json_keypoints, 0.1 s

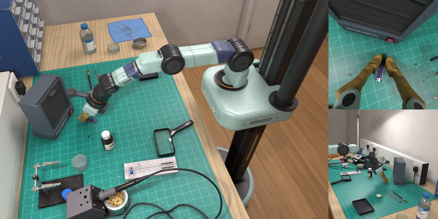R 586 -63 20, 49 -26 -83, -48 -88 0, 10. Camera 459 618 756, -17 -65 -74, -97 25 0
{"arm": {"points": [526.7, -31.3, 119.6, 593.0, -50.0, 20.3, 578.9, -76.1, 20.2]}}

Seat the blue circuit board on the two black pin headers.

{"arm": {"points": [526.5, -31.4, 119.3, 590.5, -54.4, 19.9, 580.9, -72.0, 19.9]}}
